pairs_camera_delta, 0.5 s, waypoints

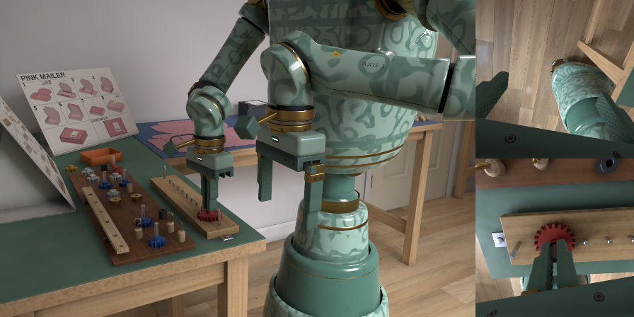R -61 98 940, -1 96 28, -62 -22 75, 7. L 73 72 654, -1 96 28, -47 -25 85, 110. Base. Camera 403, 1 -96 -28

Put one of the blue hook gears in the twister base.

R: position x=-1 y=-11 z=-4 rotation rx=+0.2 ry=+0.3 rz=+0.6 grip=+19 | L: position x=-1 y=+0 z=+1 rotation rx=-0.2 ry=+0.1 rz=-0.3 | base forward=+0 left=+0 turn_left=+0.0
